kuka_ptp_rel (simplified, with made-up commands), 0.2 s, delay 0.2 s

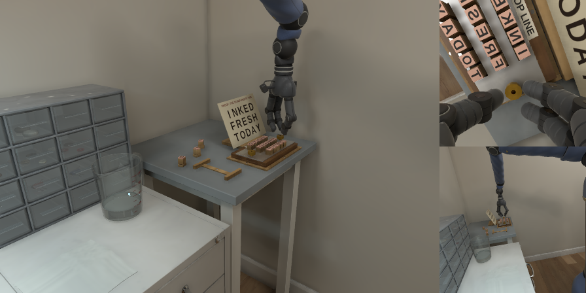R joints -45 112 -102 90 58 15 -165, -133 -991 72, -1 -1 -100, 1 -100 1, 21, tips 0 -23 177, 15 21 178, -15 21 178. Torso joints 677. Base. Camera 445 -89 409, -34 -87 -36, -93 37 -1

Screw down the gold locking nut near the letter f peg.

PTP_REL {A1 0.00, A2 -0.49, A3 0.68, A4 -0.16, A5 -0.74, A6 -0.26, A7 -0.23}
GRIP(22.0)
